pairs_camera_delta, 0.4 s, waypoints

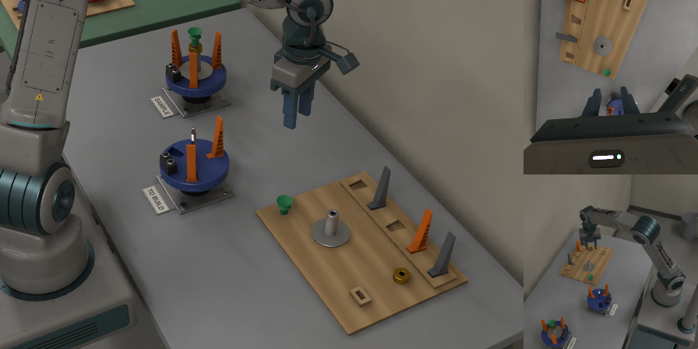R 61 -102 1369, -4 74 67, -57 53 -62, 36. Base. Camera 1113, 4 -74 -67

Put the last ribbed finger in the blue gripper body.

position x=+106 y=+35 z=-6 rotation rx=+1.4 ry=-23.0 rz=-21.0 | base forward=+0 left=+0 turn_left=+0.0
